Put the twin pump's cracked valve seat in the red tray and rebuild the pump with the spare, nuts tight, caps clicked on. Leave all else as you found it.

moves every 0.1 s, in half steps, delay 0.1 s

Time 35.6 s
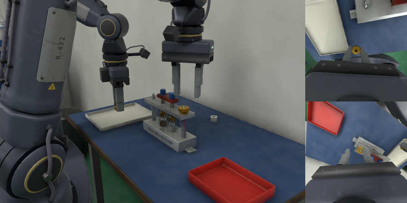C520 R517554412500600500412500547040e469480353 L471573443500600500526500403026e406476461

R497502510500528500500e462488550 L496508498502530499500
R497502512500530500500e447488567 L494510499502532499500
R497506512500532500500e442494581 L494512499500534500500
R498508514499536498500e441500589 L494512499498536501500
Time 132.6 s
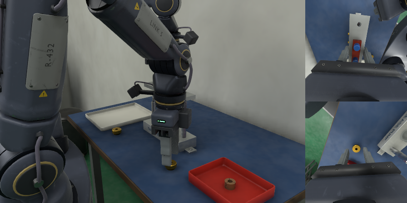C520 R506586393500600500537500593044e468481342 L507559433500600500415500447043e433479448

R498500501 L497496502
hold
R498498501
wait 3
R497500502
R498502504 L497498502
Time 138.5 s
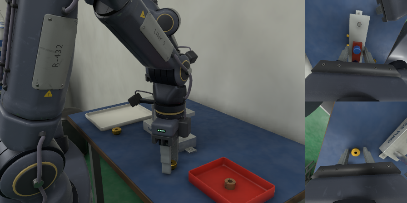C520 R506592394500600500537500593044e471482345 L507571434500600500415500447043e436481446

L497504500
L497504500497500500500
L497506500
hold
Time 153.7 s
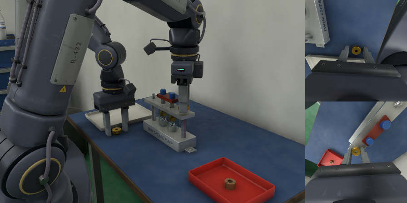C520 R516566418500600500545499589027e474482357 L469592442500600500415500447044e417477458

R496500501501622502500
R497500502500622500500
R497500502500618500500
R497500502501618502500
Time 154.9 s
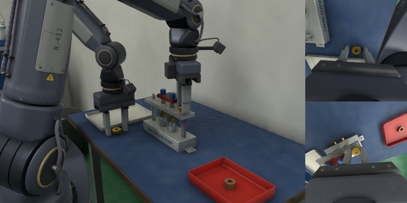C520 R516566418500600500498500400027e463479368 L469592442500600500415500447044e417476458

R498500501502618499500e475498527
R498500501500622500500
R497500500500620500500
R497500500502620499500
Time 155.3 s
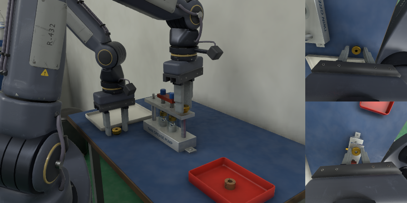C520 R516566418500600500421500438027e458479374 L469592442500600500415500447044e417476458

R497500500500622500500
R497500500500620500500
R497500500500618500500
R497500500500620500500e468512548
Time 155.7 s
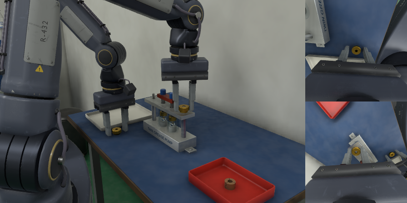C520 R516566418500600500403500524027e453480381 L469592442500600500415500447044e417476458

R496500498500618500500
R496500498500588500500e472516547
R494500499500540500500
hold
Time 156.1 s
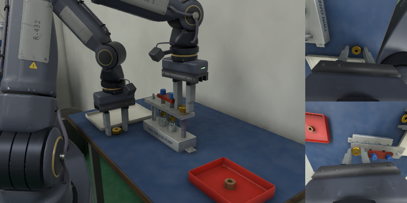C520 R516566418501600500435500576027e447483390 L469592442500600500415500447044e417476458

hold
R497498500500500500500
hold
hold
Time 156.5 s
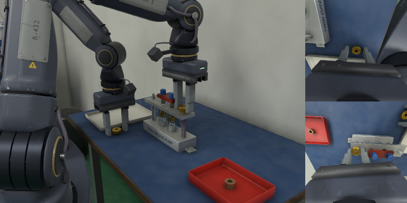C520 R516566418501600500436500577027e447483390 L469592442500600500415500447044e417476458

hold
hold
R499498498500500500500
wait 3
R497498500500500500510
R497498500500500500509
hold
hold
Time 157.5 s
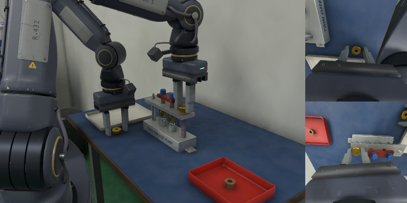C520 R516566419500600500436500577037e447483390 L469592442500600500415500447044e417476458

R499500498500482500500
R497500500500438500500
R496500498500398500500
R496500498500382500500
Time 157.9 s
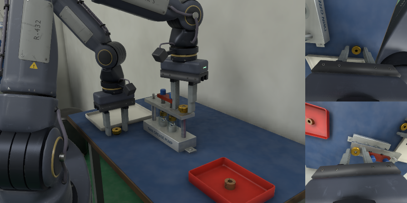C520 R516566419500600500411500545036e450481385 L469592442500600500415500447044e417476458

R499500498500378500500
R499498498500380500500
R499498498500380500500
R499498498502382499500
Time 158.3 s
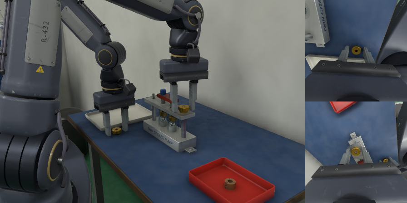C520 R516566418500600500409500458036e457480376 L469592442500600500415500447044e417476458

R500498500502380499500
R497498500500380500500
R497498500500382500500
R499498498500380500500e518502480
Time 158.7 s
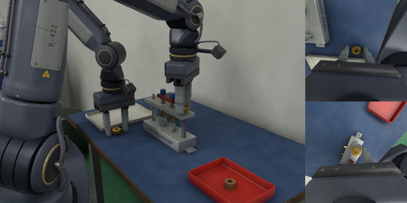C520 R516566418500600500476500403036e462479369 L469592442500600500415500447044e417476458

R499500498500380500500
R498500501500382500500
R499498498502380499500
R499498498502380499500
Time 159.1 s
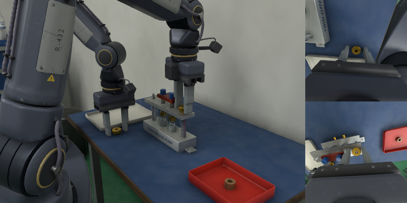C520 R516566418500600501561501420036e466480364 L469592442500600500415500447044e417477458

R497498500499380498500
R498498501499382498500
R499500498500382500500
R499500498500380500500
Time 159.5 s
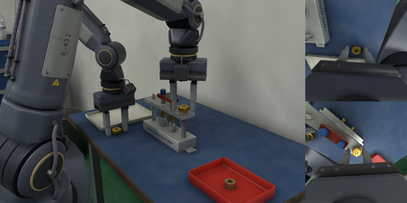C520 R516566418500600500600500498036e470481361 L469592442500600500415500447044e417477458

R497498500500380500500e512504489
R497498500502378499500
R499500498502382499500
R500500500499382498500
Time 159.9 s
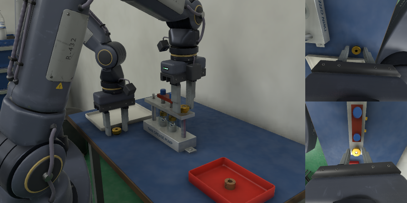C520 R516566418500600501564499577036e473482357 L469592442500600500415500447044e417477458

R500498500499382498500
R497498500500382500500
R497498500500380500500
R497500500500380500500
